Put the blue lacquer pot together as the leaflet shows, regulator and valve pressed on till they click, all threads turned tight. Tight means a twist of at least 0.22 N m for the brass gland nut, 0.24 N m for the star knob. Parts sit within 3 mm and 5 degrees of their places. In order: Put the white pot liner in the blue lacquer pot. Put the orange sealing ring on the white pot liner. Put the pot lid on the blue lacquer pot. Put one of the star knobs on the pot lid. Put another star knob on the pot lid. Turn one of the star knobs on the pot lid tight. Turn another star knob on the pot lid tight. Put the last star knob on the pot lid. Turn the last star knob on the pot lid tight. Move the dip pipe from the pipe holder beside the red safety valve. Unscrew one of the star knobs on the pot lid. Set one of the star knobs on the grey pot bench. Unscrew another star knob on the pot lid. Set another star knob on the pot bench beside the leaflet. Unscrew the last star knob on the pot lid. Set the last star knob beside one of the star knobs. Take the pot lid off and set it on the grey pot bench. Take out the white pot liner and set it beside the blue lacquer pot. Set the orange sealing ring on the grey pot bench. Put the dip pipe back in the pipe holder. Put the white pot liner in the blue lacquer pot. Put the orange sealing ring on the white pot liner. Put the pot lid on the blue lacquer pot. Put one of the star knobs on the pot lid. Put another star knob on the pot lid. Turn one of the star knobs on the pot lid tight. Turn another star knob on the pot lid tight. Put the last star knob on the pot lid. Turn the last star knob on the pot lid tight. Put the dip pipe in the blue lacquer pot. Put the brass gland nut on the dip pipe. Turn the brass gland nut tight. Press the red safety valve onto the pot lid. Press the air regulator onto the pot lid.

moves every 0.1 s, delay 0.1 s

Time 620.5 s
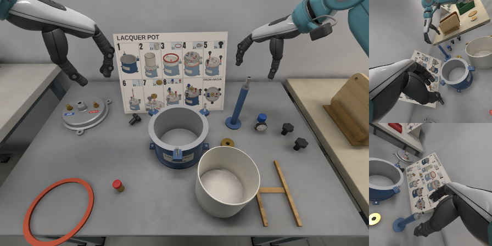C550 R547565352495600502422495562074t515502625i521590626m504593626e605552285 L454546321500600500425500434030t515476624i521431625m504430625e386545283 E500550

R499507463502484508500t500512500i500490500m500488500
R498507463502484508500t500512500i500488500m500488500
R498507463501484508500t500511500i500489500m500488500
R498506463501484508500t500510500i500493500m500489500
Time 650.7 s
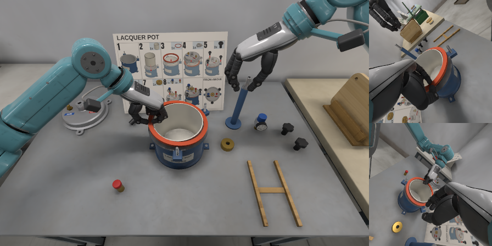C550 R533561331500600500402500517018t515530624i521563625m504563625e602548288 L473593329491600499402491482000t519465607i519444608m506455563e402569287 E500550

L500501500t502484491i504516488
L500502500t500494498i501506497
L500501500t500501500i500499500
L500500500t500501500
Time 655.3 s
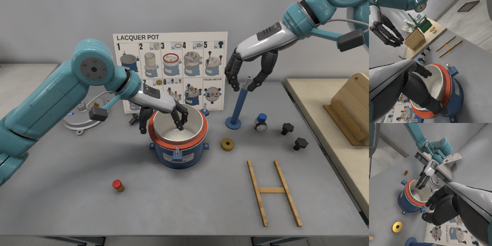C550 R533561331500600500402500517018t515530624i521563625m504563625e602548288 L483589321500600500402500482088t515506624i521405627m504400625e404572286 E500550

L502514501
L503510502
L505505502
L505501503
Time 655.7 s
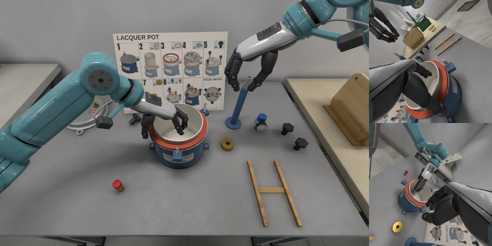C550 R533561331500600500402500517018t515530624i521563625m504563625e603548288 L485595322500600500402500483088t515506624i521405627m504400625e405574285 E500550

L504499503
L503500502
hold
L500500499
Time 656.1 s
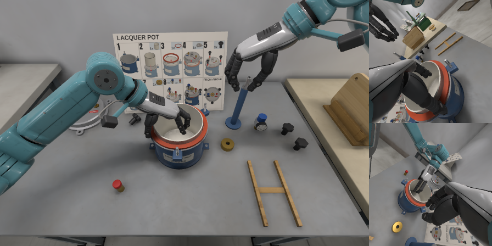C550 R533561331500600500402500517018t515530624i521563625m504563625e603548288 L486595323500600500402500482088t515506624i521405627m504400625e406574286 E500550

L497499498
L494499496
L494495496
L495490498
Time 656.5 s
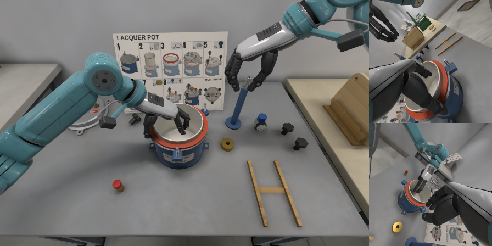C550 R533561331500600500402500517018t515530624i521563625m504563625e603548288 L484594321500600500402500482088t515506624i521405627m504400625e404574285 E500550

L498485499
L500483500
L500483500
L500485500
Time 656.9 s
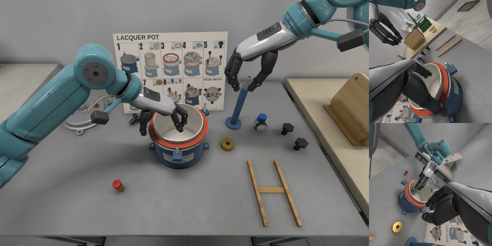C550 R533561331500600500402500517018t515530624i521563625m504563625e602548288 L483587321500600500402500482088t515506624i521405627m504400625e404571287 E500550

L500490500
hold
hold
hold
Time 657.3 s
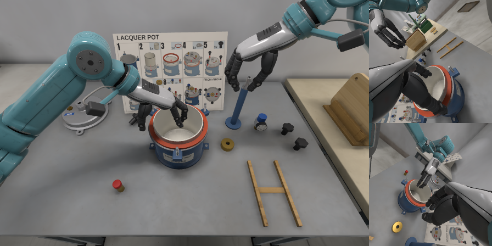C550 R533561331500600500402500517018t515530624i521563625m504563625e603548288 L483585321500600500402500482088t515506624i521405627m504400625e405570288 E500550

hold
L494498503500497500500t500493500i501497498m500506500
L486496508500494500500t500488500i501502498m500511500
L475497514500489500500t500488500i500503498m500512500
L466499520500485500500t500488500i500503498m500512500
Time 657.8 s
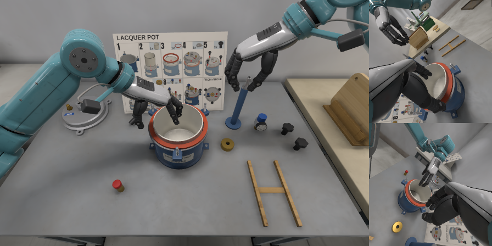C550 R533561331500600500402500517018t515530624i521563625m504563625e602548288 L476583325500600500404500471069t516494624i521408626m504412625e401569286 E500550

L461500523500482500500t500488500i500506499m500512500
L459500524500481500500t500495500i500511500m500505500
L458500524500481501500t500497500i500512500m500505500
L458500524500481501500t500497500i500505500m500503500
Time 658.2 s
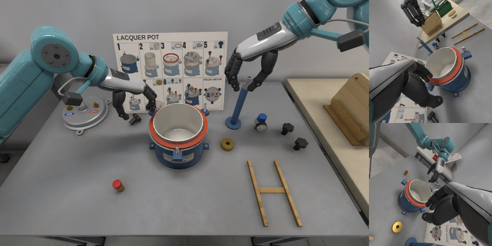C550 R533561331500600500402500517018t515530624i521563625m504563625e603548288 L459583336500600500416500446052t516487624i521419626m504420625e392567280 E500550

L458500524500481500500i500505500
L458500524500481500500t500497500
L458500524501482500500t500487498i500510499m500505499
L458500525501482501500t500498500i500502500m500501500
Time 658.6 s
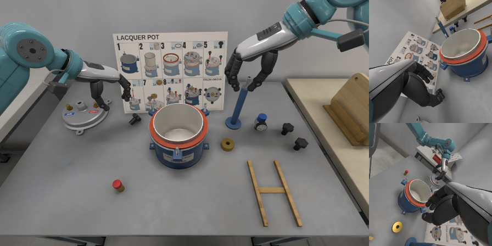C550 R533561331500600500402500517018t515530624i521563625m504563625e603548288 L441584346501600500433500425038t516478624i521426625m504425625e386565276 E500550

L458500525500481501500t500502500i500499500m500499500
L459500524500481500500
L459500524501481500500
L458500524501481501500
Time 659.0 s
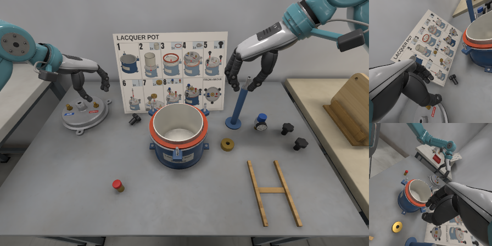C550 R533561331500600500402500517018t515530624i521563625m504563625e603548288 L425584355501600500453500411045t515483624i521423625m504423625e384563275 E500550

L458500524500481501500
L458501524500481500500
L459504524501481500500e501492505
L460509524501482501500
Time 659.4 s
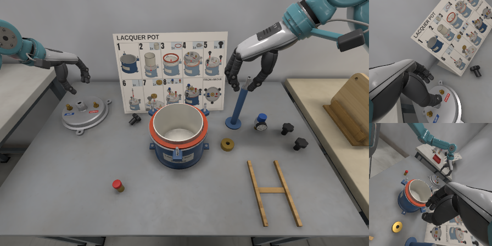C550 R533561331500600500402500517018t515530624i521563625m504563625e603548288 L408584365501600500480500402045t515483624i521423625m504423625e384560277 E500550

L465519520500484501500
L473529516500487501500
L483536511501492501500
L491538506501496501500
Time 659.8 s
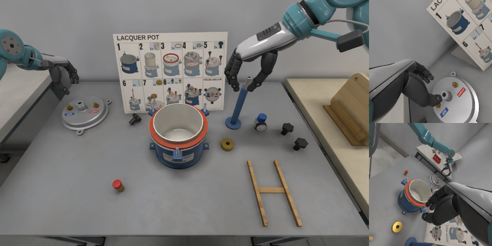C550 R533561331500600500402500517018t515530624i521563625m504563625e603548288 L395595373500600500499500400045t515483624i521423625m504423625e387562278 E500550

L496534502
L499526501500499500500
L500514500
hold
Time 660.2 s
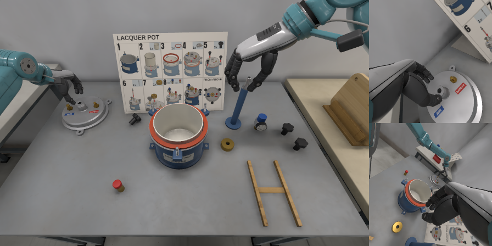C550 R533561331500600500402500517018t515530624i521563625m504563625e603548288 L394606373500600500501500400045t515483624i521423625m504423625e388566278 E500550

hold
L500500500
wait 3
L501506500t500495500i500505500m500505500
L501512500
